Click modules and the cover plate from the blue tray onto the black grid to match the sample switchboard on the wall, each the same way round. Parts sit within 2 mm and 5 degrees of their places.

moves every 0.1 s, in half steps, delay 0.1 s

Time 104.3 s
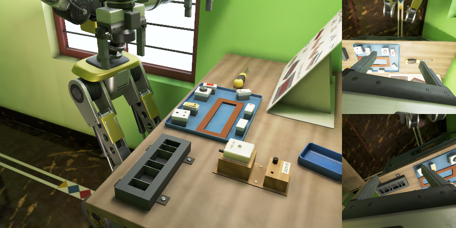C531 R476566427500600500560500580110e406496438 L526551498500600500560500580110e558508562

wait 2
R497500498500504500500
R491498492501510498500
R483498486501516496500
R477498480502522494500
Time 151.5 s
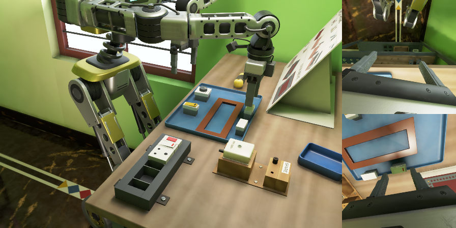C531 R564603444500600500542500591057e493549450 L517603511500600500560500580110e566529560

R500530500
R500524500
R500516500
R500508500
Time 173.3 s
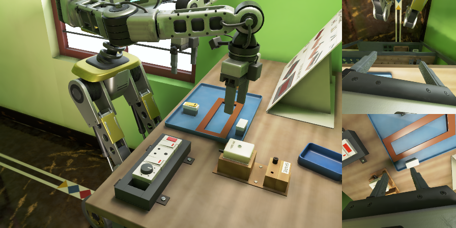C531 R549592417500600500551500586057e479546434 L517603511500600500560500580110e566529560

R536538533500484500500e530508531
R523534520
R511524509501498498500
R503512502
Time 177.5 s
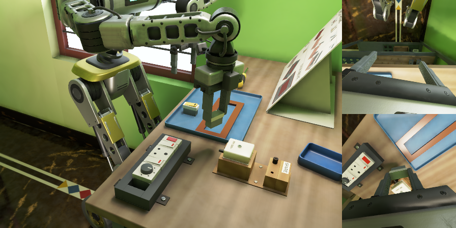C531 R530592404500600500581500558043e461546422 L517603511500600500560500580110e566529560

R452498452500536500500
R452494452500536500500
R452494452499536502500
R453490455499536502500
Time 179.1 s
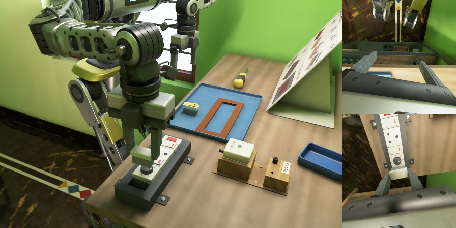C531 R491593365500600501592500460043e441546415 L517603511500600500560500580110e566529560

R493536488
R499520497
hold
hold
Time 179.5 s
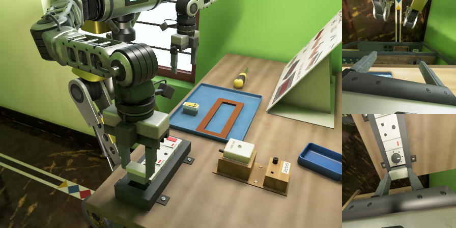C531 R490598363500600499591500458043e440548415 L517603511500600500560500580110e566529560

hold
R500508500
R498516499
R498516499
R500512500
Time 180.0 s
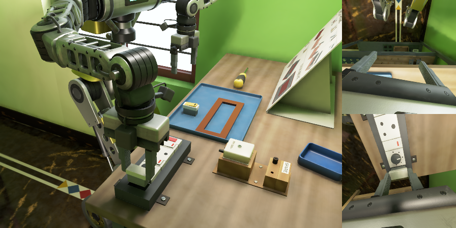C531 R490600363500600499591500458043e440550415 L517603511500600500560500580110e566529560

R502512501
R502512501
R500514500
R500516500
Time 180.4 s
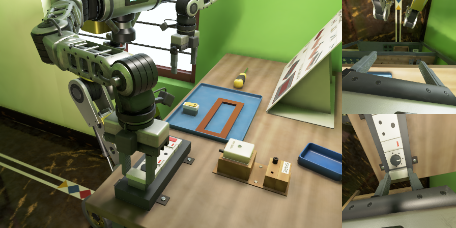C531 R490603363500600499591500459043e440551415 L517603511500600500560500580110e566529560

R500518500
R500522500
R500520500502500501500
hold
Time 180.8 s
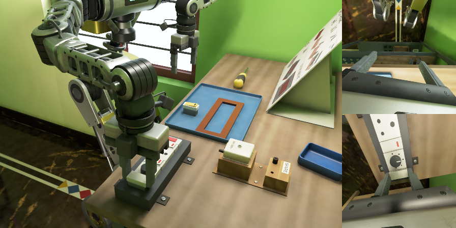C531 R490605363500600499591500458043e440552416 L517603511500600500560500580110e566529560

hold
R500520500
R500530500
R500538500
R500542500
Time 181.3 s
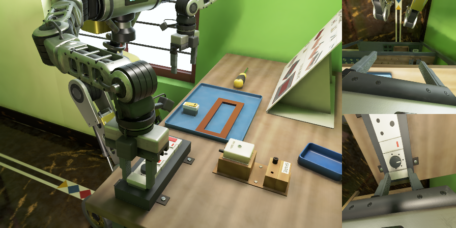C531 R490605363501600499591499458043e441552416 L517603511500600499560500580110e566529560

R500542500
hold
R500522500
R500512500e494494501
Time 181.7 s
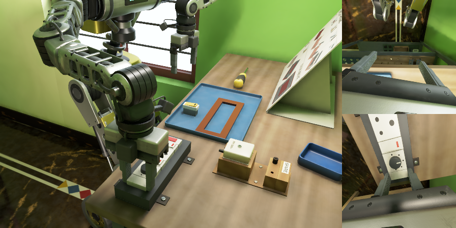C531 R490606363501600499591499458043e441553416 L517603511500600500560500580110e566529560

R500504500e497492501
R500496500
hold
hold
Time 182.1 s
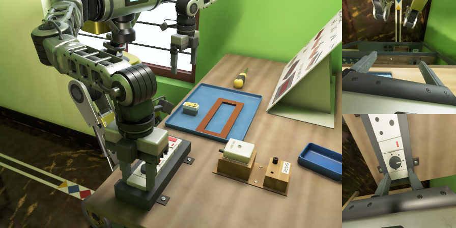C531 R490606363501600499591499458043e440552415 L517603511500600500560500580110e566529560

hold
R500496500502500501510
R500496500502500501508
hold
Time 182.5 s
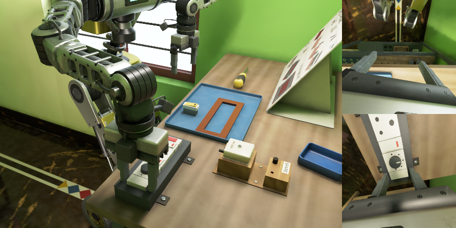C531 R490606363501600500591499458051e440551415 L517603511500600500560500580110e566529560

R499500502
R499488502
R501468503
R511454517500500500505
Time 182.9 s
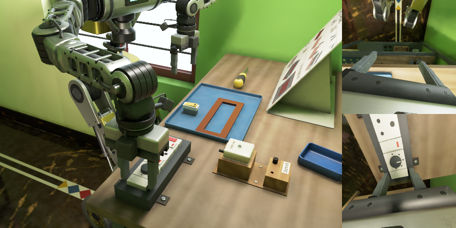C531 R490603364500600500591500458051e440550415 L517603511500600500560500580110e566529560

R529452540
R545460563500500500517
R556472579
R560482587500500500517
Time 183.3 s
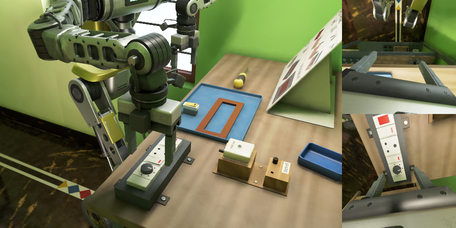C531 R499594376500600500591500458073e439548415 L517603511500600500560500580110e566529560

R562488588e518498502
R563490587500500500508e524492504
R563492587
R563494587
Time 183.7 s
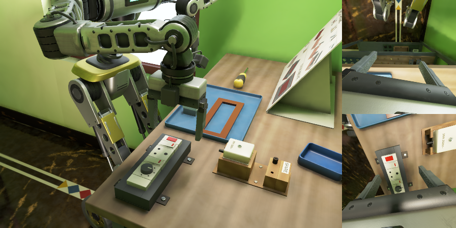C531 R512592394500600499591500458098e444548416 L517603511500600500560500580110e566529560

R565494588
R565498588
R563500587
R560504587
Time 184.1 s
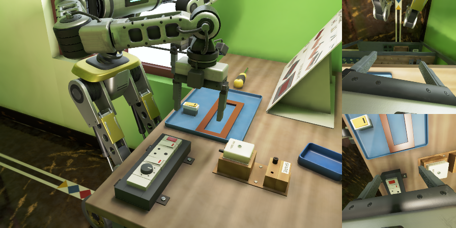C531 R526591413500600499591500458098e455548419 L517603511500600500560500580110e566529560

R556508589e552500522
R555516591
R553526587
R548538579
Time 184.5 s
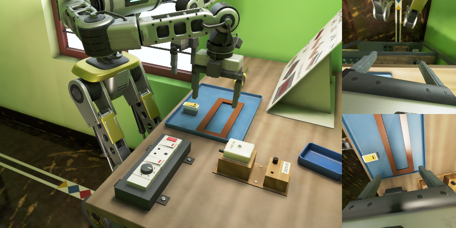C531 R538594432500600500591500458098e466550425 L517603511500600500560500580110e566529560

R541544565
R529542547
R516538527
R508526510
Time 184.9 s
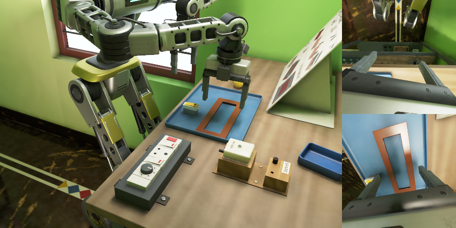C531 R544603442500600500591500458098e473554430 L517603511500600500560500580110e566529560

R502512504
hold
hold
hold
R501514498
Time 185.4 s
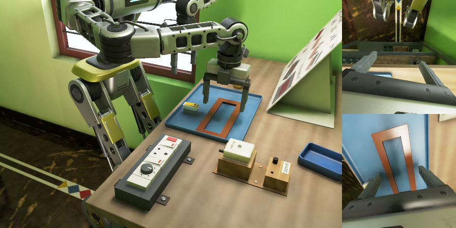C531 R544605443500600500591500458098e473555430 L517603511500600500560500580110e566529560

R499528497
R498534499
R500530500
R500524500e497506501
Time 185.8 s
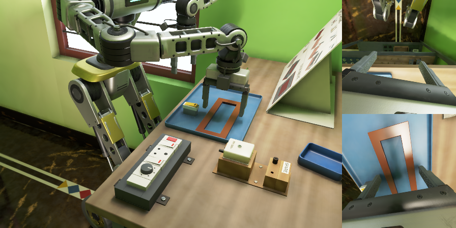C531 R544611443500600500591500458098e473558430 L517603511500600500560500580110e566529560

R500516500
R500508500
R500504500
hold
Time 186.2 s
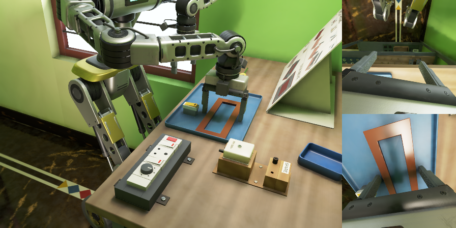C531 R544613443500600500591500458098e473559430 L517603511500600500560500580110e566529560

hold
R500500500500498500460
R500500500500498500460
R500500500500500500460
R500500500500500500490
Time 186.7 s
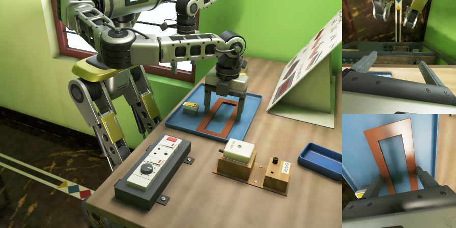C531 R544613443500600500591500459085e473559430 L517603511500600500560500580110e566529560

R500494500500500500490
R500486500500500500490
R500472500
R500462500
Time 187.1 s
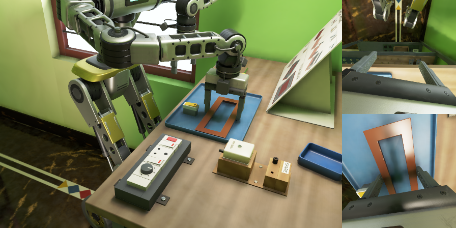C531 R544610443500600500591500459085e473557430 L517603511500600500560500580110e566529560

R500460500
R500464500
R500474500
hold
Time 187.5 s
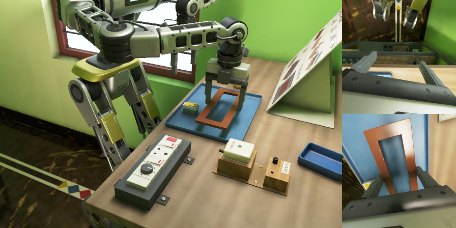C531 R544603443500600500591500459085e473554430 L517603511500600500560500580110e566529560

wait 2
R500500500
R498498499
R490486489
R480474475
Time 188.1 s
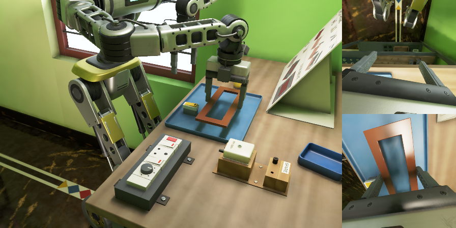C531 R544602442500600500591500459085e473554429 L517603511500600500560500580110e566529560

R465470455
R453470440e450480467
R443472427
R436478422
